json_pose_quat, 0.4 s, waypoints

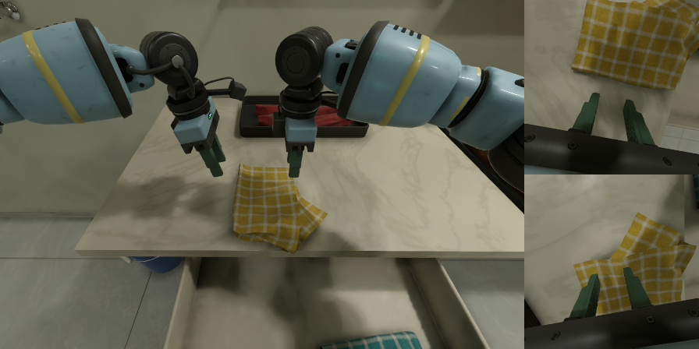R 578 -65 881, -4 -1 -100, -100 1 4, 35. L 578 92 884, -4 -23 -97, -100 0 4, 36. Base. Head 0 45. Camera 229 0 1200, 71 0 -71, 0 -100 0
{"right": {"position": [0.578, -0.065, 0.881], "rotation": [0.019, 0.702, -0.712, -0.013], "gripper": 0.035}, "left": {"position": [0.578, 0.092, 0.884], "rotation": [0.096, 0.705, -0.700, 0.065], "gripper": 0.036}, "base": [0.000, 0.000, 0.000], "head": [0.000, 0.784]}

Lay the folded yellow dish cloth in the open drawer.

{"right": {"position": [0.634, -0.057, 0.848], "rotation": [0.024, 0.705, -0.709, -0.018]}, "left": {"position": [0.634, 0.057, 0.860], "rotation": [0.154, 0.697, -0.691, 0.116]}}
